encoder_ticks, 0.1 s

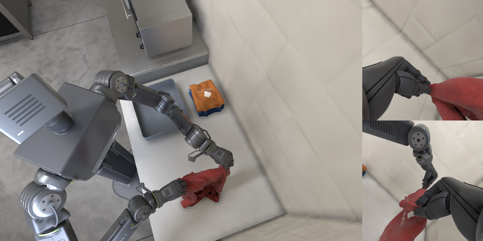R joints 30 47 -61 131 15 -37 36, 418 -10 329, 33 39 -86, 56 65 51, 1, tips 12 30 106, 19 44 106, 3 43 107, -11 39 103, -24 40 92. L joints 20 23 -28 113 6 -61 28, 576 123 329, 41 -8 -91, -89 17 -42, 0, tips 13 -33 106, 19 -43 106, 2 -40 105, -10 -38 102, -23 -40 92. Torso joints 938. Base. Camera 490 -78 1208, -18 35 -92, 93 35 -5
2389,2582,1349,3543,2219,1622,2459,1,12,30,106,19,44,106,3,43,107,-11,39,103,-24,40,92,2280,2315,1730,3332,2115,1353,2365,0,13,-33,106,19,-43,106,2,-40,105,-10,-38,102,-23,-40,92,938,0,0,2048

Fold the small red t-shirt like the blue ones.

2312,2547,1437,3545,2274,1599,2355,0,16,59,93,16,27,99,4,34,102,-11,38,102,-24,40,92,2280,2315,1731,3332,2115,1353,2365,0,16,-61,93,16,-28,100,4,-33,101,-10,-39,102,-23,-40,92,937,0,0,2048
